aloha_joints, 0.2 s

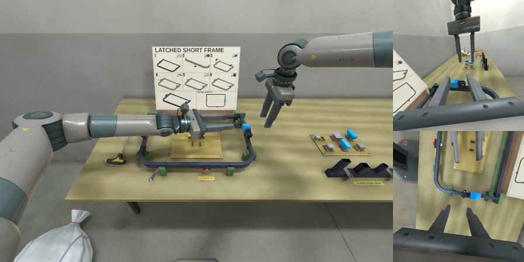R joints 114 42 -121 98 -75 73 -41, 634 -283 203, 2 1 -100, 100 0 2, 50. L joints 75 29 -99 100 -124 -4 18, 639 -127 186, 26 -95 -18, -96 -26 0, 50. Torso joints 716. Base. Head 0 45. Camera 138 -1 638, 70 0 -71, 0 -100 0
[1.311, 0.512, -1.728, 1.744, -2.165, -0.063, 0.308, 0.39, 1.996, 0.736, -2.120, 1.709, -1.303, 1.267, -0.719, 0.39, 0.716, 0.000, 0.000, 0.000, -0.001, 0.786]

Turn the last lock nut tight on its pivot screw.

done
